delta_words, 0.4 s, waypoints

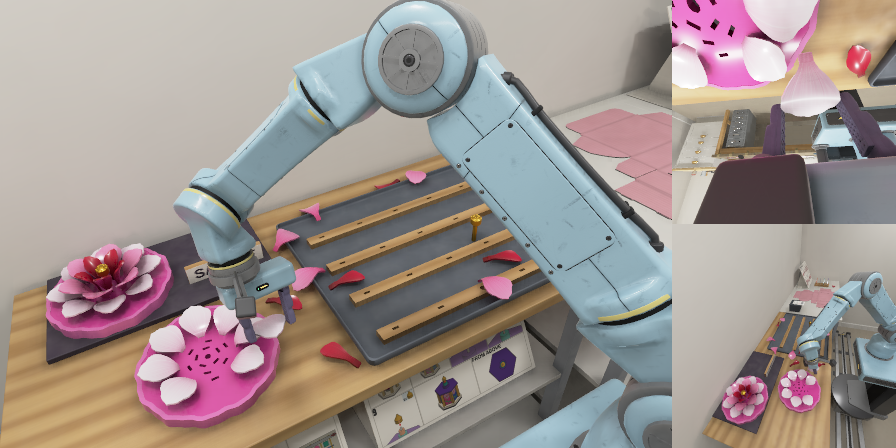R -158 514 457, 13 95 -27, 84 4 54, 52. Base. Camera 615, -5 59 81, 100 8 0

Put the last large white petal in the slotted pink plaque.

R left 66 down 19 near 47 tipnear 3 cw 4 tipright 3 close 8 B500500500
